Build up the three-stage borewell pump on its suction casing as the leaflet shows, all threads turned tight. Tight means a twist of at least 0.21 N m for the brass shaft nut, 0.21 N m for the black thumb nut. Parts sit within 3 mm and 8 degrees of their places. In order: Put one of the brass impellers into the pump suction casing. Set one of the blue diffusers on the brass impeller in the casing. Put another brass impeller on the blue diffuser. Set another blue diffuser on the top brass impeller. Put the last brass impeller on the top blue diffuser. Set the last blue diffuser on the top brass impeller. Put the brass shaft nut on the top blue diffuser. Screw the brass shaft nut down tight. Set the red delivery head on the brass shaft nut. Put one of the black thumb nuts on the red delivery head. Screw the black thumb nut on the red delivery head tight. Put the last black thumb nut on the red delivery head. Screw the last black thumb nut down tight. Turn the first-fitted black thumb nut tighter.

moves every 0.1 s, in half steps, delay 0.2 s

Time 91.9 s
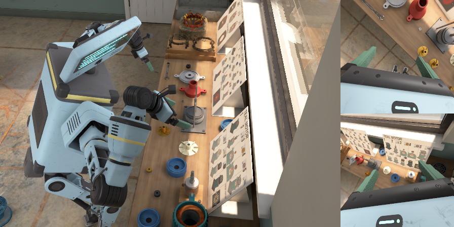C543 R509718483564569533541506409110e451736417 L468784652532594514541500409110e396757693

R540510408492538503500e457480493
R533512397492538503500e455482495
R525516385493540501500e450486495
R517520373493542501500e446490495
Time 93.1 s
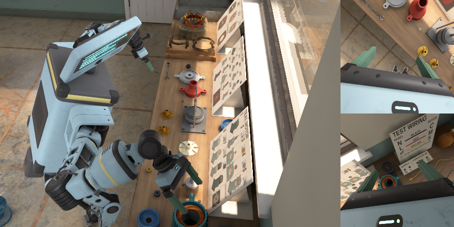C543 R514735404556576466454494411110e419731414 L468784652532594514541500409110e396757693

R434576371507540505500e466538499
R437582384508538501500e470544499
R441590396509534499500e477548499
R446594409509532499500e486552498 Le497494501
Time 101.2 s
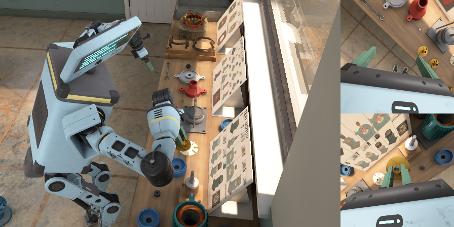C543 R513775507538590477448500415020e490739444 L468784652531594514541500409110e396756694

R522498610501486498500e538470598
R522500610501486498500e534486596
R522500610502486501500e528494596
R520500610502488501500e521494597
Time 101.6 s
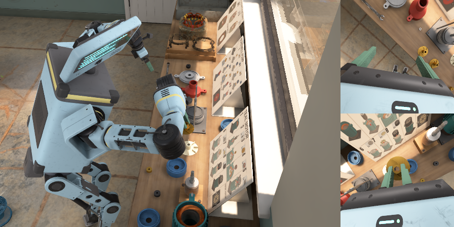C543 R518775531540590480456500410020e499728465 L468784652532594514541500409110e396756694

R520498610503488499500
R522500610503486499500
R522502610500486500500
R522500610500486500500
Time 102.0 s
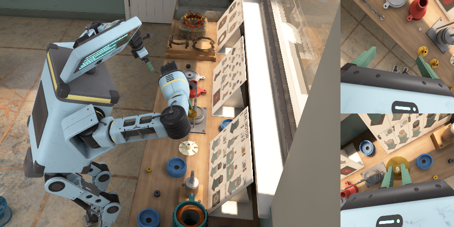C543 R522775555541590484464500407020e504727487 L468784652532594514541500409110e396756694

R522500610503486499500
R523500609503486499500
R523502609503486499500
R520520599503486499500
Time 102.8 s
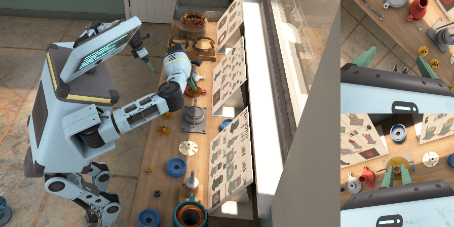C543 R531780599543590493483500401020e499733526 L468784652532594514541500409110e396756694

R501520498
R501504498
R498500499500500500500
hold
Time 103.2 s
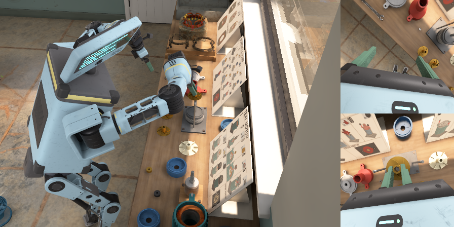C543 R531789601544590495488500401020e500737528 L468784652532594514541500409110e396756694

hold
R507506499497502497500
R512514498496502494500
R506520500
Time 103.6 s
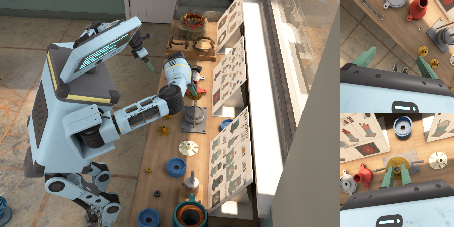C543 R531790601544590495489500401020e500737527 L468784652532594514541500409110e396756694

R502522501
R500528500
R498536499
R498548499
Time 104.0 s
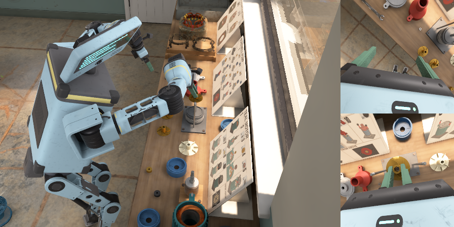C543 R533794601546589493488499401020e500739529 L468784652532594514541500409110e396756694

R498554499
R498558499
R498556499
R498552499
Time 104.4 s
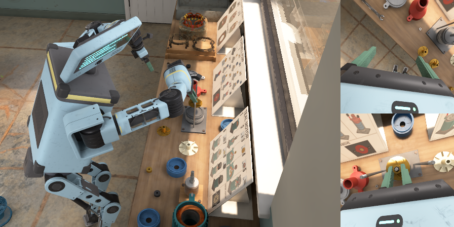C543 R533803601546589493488499401020e500744529 L468784652532594514541500409110e396756694

R498544499
R498532499
R498522499
R498510499
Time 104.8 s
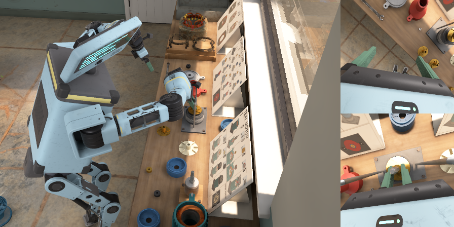C543 R533815601546588493488499401020e500751530 L468784652532594514541500409110e396756694

hold
hold
R498502499500500500540
R498502499500500500540
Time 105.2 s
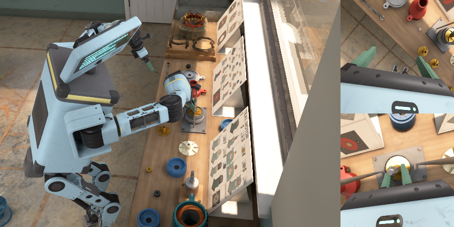C543 R533817601546588493488499401020e500752531 L468784652532594514541500409110e396756694

R498498499500500500540
R501494498500500500540
R501494498500500500527
R500490500
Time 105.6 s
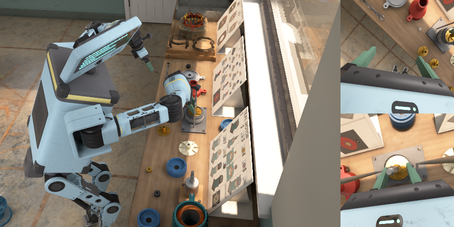C543 R533818601546588493488499401056e500752530 L468784652532594514541500409110e396756694

R502470501
R502446501
R502420501
R500402500
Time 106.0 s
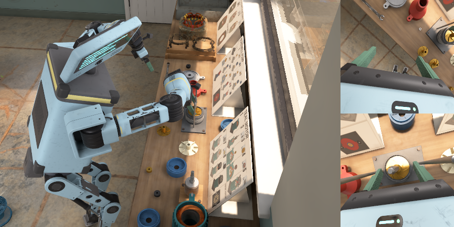C543 R533814601546588493488499401083e500750530 L468784652532594514541500409110e396756694

R501394498
R500396494e494438493
R497398481499498502500
R491406464500494504500
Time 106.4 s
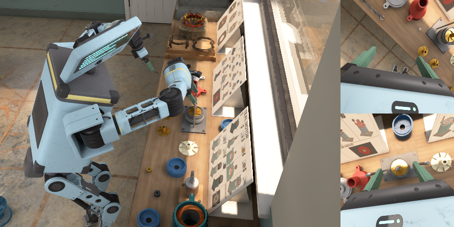C543 R533794601546588493488499401083e500740528 L468784652532594514541500409110e396756694

R482434439501490507500
R476466417501488509500
R472500404501486509500
R470524404500484511500
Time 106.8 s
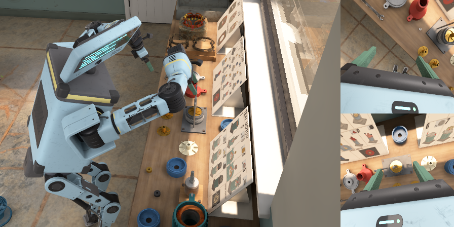C543 R530775593544590496492499400083e501729519 L468784652532594514541500409110e396756694

R469542405499484513500
R469550407499484513500
R470554410499484513500
R471556413499484513500
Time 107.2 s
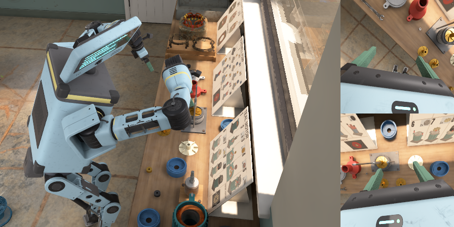C543 R524778573538593501504499400083e505731495 L468784652532594514541500409110e396756694

R471560413497484512500e488532409
R472562415498484510500e481532408
R474560416498484510500e475532412
R472562415497484512500e470536414
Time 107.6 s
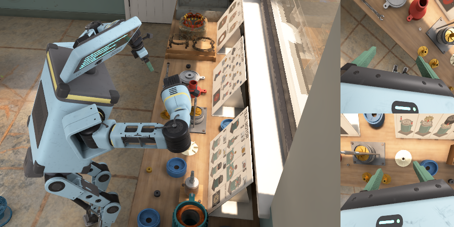C543 R518791554529596504516499401083e504738474 L468784652532594514541500409110e396756694

R473560418498484510500e464532418
R471562417498486510500e458530418
R473558418496486509500
R476558421496486509500
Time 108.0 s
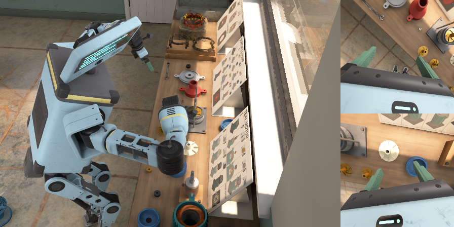C543 R512804535521598506528500404083e498745455 L468784652532594514541500409110e396756694

R482544439497488507500
R487528458498492506500
R493514480
hold
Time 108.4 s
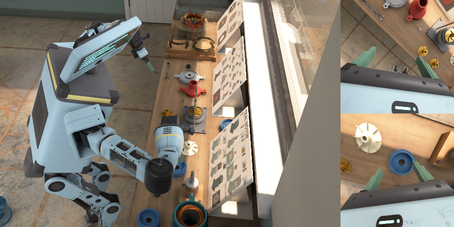C543 R507816519514599506538500407083e488751441 L468784652532594514541500409110e396756694

R500500500
hold
R500502500500500500527
R502506501
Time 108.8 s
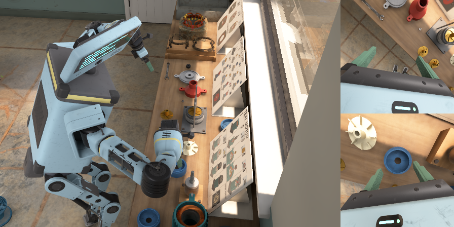C543 R506818517513599506539500408083e486752439 L468784652532594514541500409110e396756694

R504510502
R504510502
R502512501
R502512501
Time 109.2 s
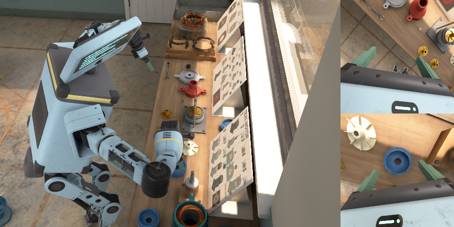C543 R507819517513599505539500408110e487752439 L468784652532594514541500409110e396756694

R504512500
R504514500
R502520501
R500530500
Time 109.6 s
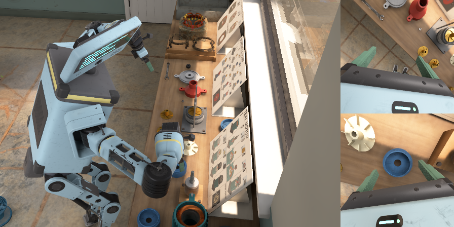C543 R507822517513599506539500408110e487753439 L468784652532594514541500409110e396756694

R500538500
R500538500
R500530500e505506509
R500518500
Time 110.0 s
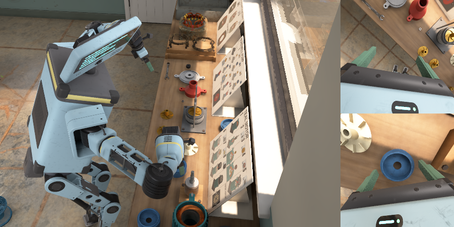C543 R508829517513599505539500408110e488755440 L468784652532594514541500409110e396756694

hold
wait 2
R500500500500500500460
R500500500500500500460
R500500500500500500460
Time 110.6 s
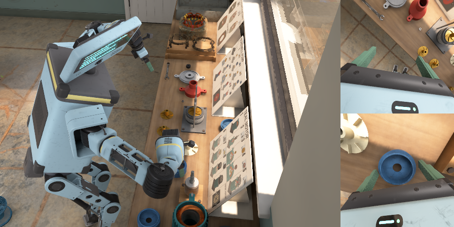C543 R508832517513599505539500408110e488756441 L468784652532594514541500409110e396756694

R500500500500500500460
R500500500500500500490
R500500500500500500490
R500488500500498500490
R500468500
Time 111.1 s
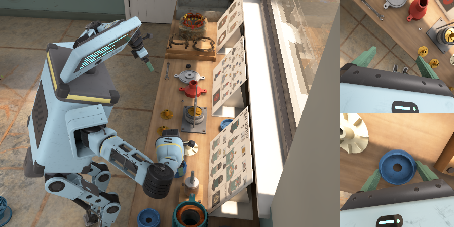C543 R508832517513599506539500408094e488756441 L468784652532594514541500409110e396756694

R506442517500496500500
R513420542500492500500
R519412564500490500500
R522414574500490500500e541460558
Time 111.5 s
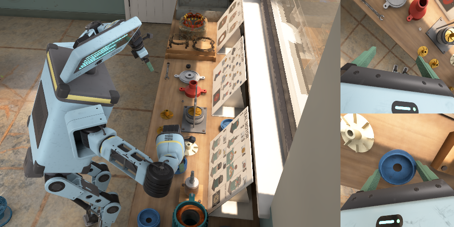C543 R508824519512599506542500409094e488754441 L468784652532594514541500409110e396756694

R523418576501492498500e540458566
R525418577501492498500e537462569
R523418576500490500500e532464569
R523418576500490500500e527460571
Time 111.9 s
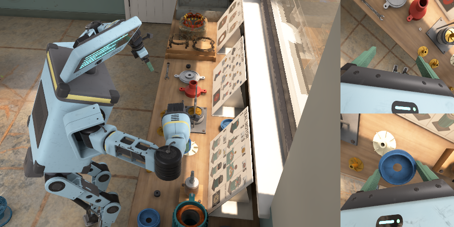C543 R513806535512599506548500412094e497747453 L468784652531594514541500409110e396756694

R524418579501492498500e522456574
R524420579501492498500e517458574
R524422579501490498500
R525426581501490498500
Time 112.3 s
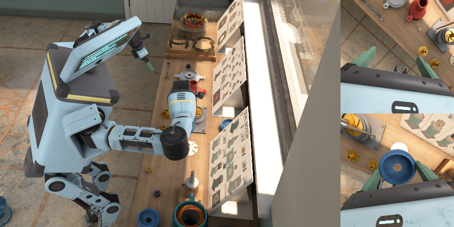C543 R518789552511599507554500416094e503738469 L468784652532594514541500409110e396756694

R525430586503490499500
R526438590502490501500
R528454596500490500500
R530474601501490498500
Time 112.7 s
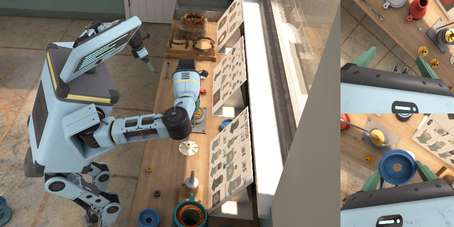C543 R523774570510599508560500420094e505731487 L468784652531594514541500409110e396756694

R530504601501490498500
R527532597501490498500
R522560578501492498500
R515582554501496498500
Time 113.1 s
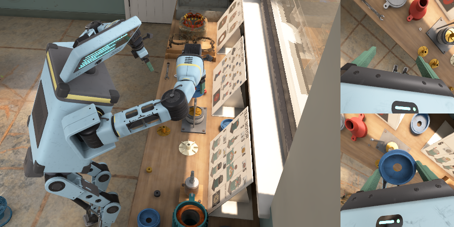C543 R529771591509599509566501425094e504729510 L468784652531594514541500409110e396756694

R508584527501498498500
R503566510
R500540500
hold
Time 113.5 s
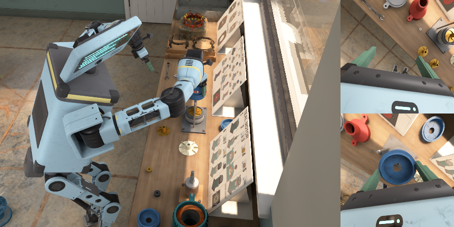C543 R532787602510599509569500427094e502738524 L468784652531594514541500409110e396756694

R499500497
hold
hold
R501508498
R501522498
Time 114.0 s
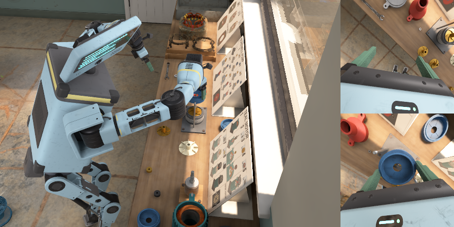C543 R532791602510599510569500427094e502741523 L468784652532594514541500409110e396756694

R498538499
R498546499
R498552499
R498552499
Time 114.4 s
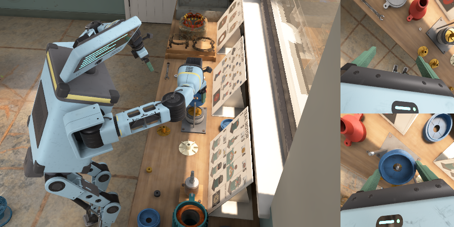C543 R532798602510599510569500427094e502744523 L468784652532594514541500409110e396756694

R498546499
R498538499
R498526499
R498518499
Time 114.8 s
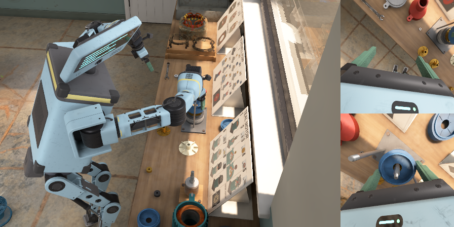C543 R532809602510599509569500427094e503750523 L468784652531594514541500409110e396756694

R500512500
R500512500
R498512499
R498512499
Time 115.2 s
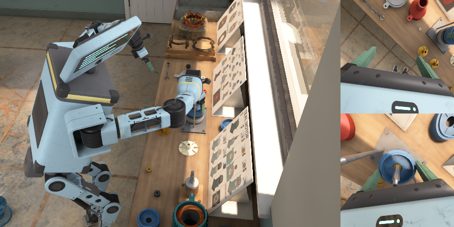C543 R532814602510599509569500427094e503753523 L468784652532594514541500409110e396756694

hold
hold
R498502499499500502512 L500500500500500500460
L502500496500500500460
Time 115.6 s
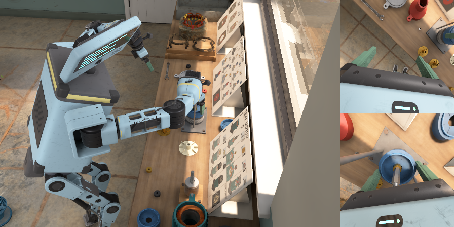C543 R532816602510599510569500427094e503754524 L468784652532594514541500409110e396756694

R500500500 L506508481500504500460
R500498500 L511520461500510500463
R500494500 L521534437500518500500
R501488498e502486496 L528544416501522498500
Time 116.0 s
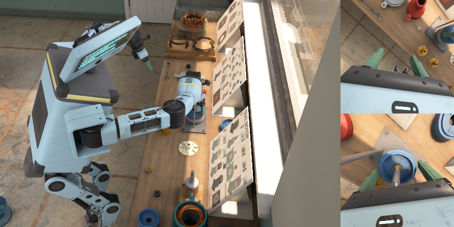C543 R532816602510599509569500427106e502754524 L469785649532594513539500408070e397756693

R501466492503504499500 L530548404501524498500
R502444479504506495500 L531548403501526498500
R500432452504508495500 L531548403501526498500
R500432426504510495500 L528550404499526497500
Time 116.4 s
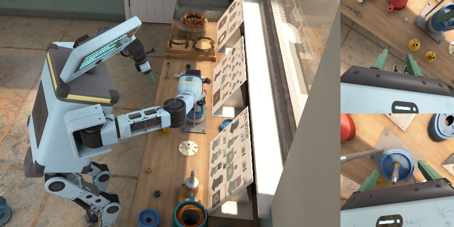C543 R532811600511599510567501426106e503751522 L475794631534594508523500403050e410762689

R501432414504510495500 L531550403499526497500e565530453
R498434410504510495500 L531550403501526498500e564526448
R490436412504510495500 L528548404501526498500
R486436412504510495500 L528548404499524497500
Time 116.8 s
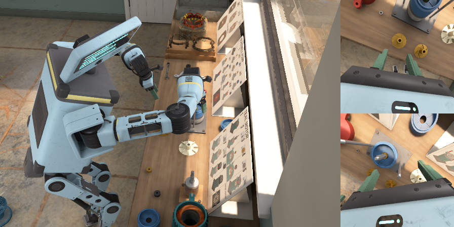C543 R532797585516598513562500422106e507743505 L481806610536593501503500400050e425770679

R478440411502510494500 L528548405499524497500
R469442412502510494500e482470406 L528546410499524497500
R460446412502510494500e475472408 L520536428499520497500
R453450414504510495500e470476410 L513524451499514497500
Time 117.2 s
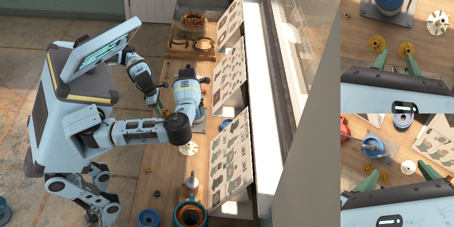C543 R528783566522597515556500417106e506736484 L487816590537593495485500401050e438776666

R445454417502510494500 L507512477
R444456425502508494500
R454470443502506496500
R468480461501506498500
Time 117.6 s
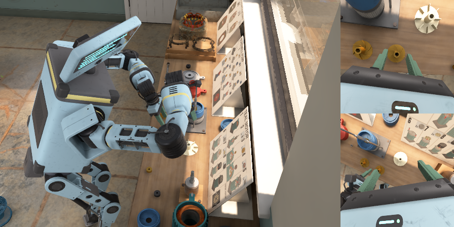C543 R517773548528595516550500413106e500730465 L490820581538592491477500403050e443779658

R484490481
R494498493
hold
hold
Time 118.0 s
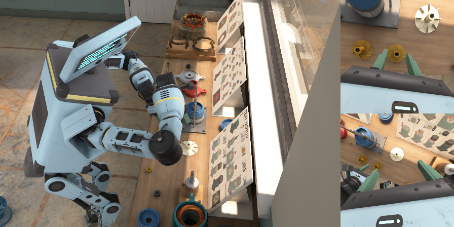C543 R512769541530594516547500412106e495730456 L490820581538592491477500403050e442779658

L499518497
L500538496500502500500
L500548496
L499548497
L498546499
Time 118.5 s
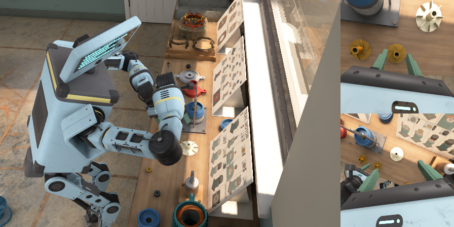C543 R511769540530594516547500412106e495730456 L490825580538592491476500403050e442781657

L500538500
L500522500
L500508500
hold
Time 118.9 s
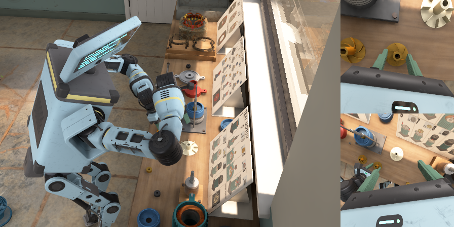C543 R511769540529594516547500412106e495730456 L490834580538592490476500403050e440786657

hold
L500498500502500501460
L500498500502500501460
L500500500500500500460
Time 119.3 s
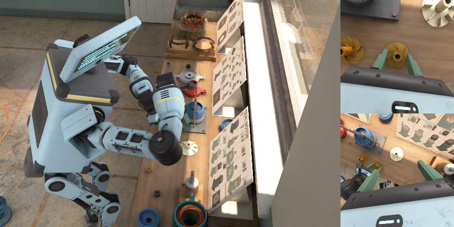C543 R512769540530594516547500412106e495730456 L490835580538592490476500403050e439787657

L500500500500500500464
hold
L500500500
L500498500
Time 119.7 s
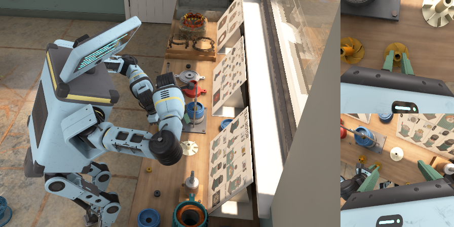C543 R512769540529594516547500412106e495730456 L490835580538592491476500403020e440787656

L500482500
L500462500500498500500
L503434499e518466503
L507412503500496500500e523452503
L520404508e523448503
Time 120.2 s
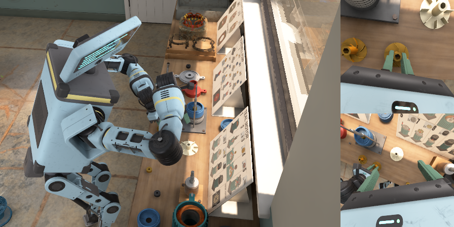C543 R512769540529594516547500412106e495730456 L490830580538592491477500403020e441785656

L533406515500496500500e519448501
L547416523500496500500e516450502
L558420528500496500500
L561426531500496500500
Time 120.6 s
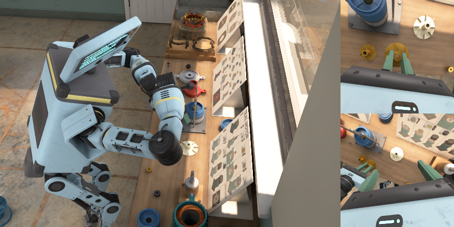C543 R512769540530594516547500412106e495730456 L495809582538592493479501402020e445775657

L564426533498496499500
L566430533498496499500
L568434534501494498500
L573444538
